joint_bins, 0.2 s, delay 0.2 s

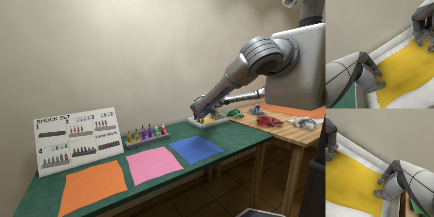R joints 42 39 -58 82 36 -57 57, 717 -217 23, -13 9 -99, 99 -1 -14, 9, tips 16 33 134, 16 68 136, 7 48 80, -11 44 71. L joints 49 10 -60 68 23 -67 67, 702 -42 23, -14 -9 -99, -99 1 14, 7, tips 16 -33 135, 17 -66 135, 7 -47 80, -11 -43 71. Torso joints 795. Base. Camera -236 790 482, 87 -43 -25, -46 -89 -6

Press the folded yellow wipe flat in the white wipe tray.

128 128 128 128 129 128 127 25 128 128 128 129 127 128 128 128 128 128 128 128 130 127 128 123 129 130 126 22 128 128 128 128 127 128 128 128 128 128 128 128 128 128 128 128
